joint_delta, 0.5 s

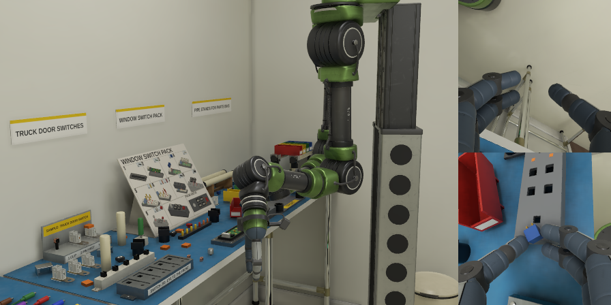R joints -59 -6 90 -69 -97 -124, 353 -94 39, 14 -69 -71, -95 12 -30, 13, tips 0 -15 146, 12 15 146, -12 14 147. L joints 48 -11 115 -32 -80 -127, 271 521 73, 0 0 -100, -22 98 0, 29, tips 0 24 145, 12 -23 146, -12 -23 146. Torso joints 668. Base. Camera 125 1670 545, 17 -97 -16, -98 -17 -1

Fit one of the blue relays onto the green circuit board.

R500500500500500500493t500503499i500498500m500491500 Lt500500500i500500500m500500500 B500500500
